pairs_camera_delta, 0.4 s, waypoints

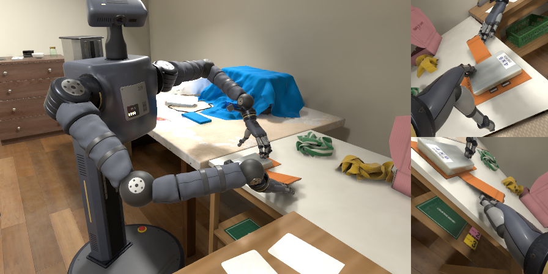R 203 230 970, 6 89 45, 71 -36 61, 28, tips 55 103 75, 27 140 101, 4 153 103, -17 145 97, -40 123 85. L 193 63 1242, -17 95 26, -57 -31 76, 96, tips 15 26 115, 21 -119 116, 4 -121 116, -13 -120 114, -28 -117 93. Base. Camera 1310, 2 -93 -38

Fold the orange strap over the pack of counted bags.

R: position x=+4 y=-44 z=+5 rotation rx=+1.0 ry=-4.6 rz=-3.9 grip=+1 thumb thumb_x=+0 thumb_y=+0 thumb_z=+0 index index_x=+1 index_y=+3 index_z=-4 middle middle_x=+0 middle_y=+0 middle_z=+0 ring ring_x=+0 ring_y=+0 ring_z=+0 little little_x=+0 little_y=+0 little_z=+1 | L: position x=+0 y=+2 z=+1 rotation rx=+0.4 ry=-0.1 rz=+0.4 thumb thumb_x=-1 thumb_y=+0 thumb_z=+0 middle middle_x=+0 middle_y=+2 middle_z=+2 ring ring_x=+0 ring_y=+0 ring_z=+0 little little_x=+0 little_y=+0 little_z=+0 | base forward=+0 left=+0 turn_left=+0.0
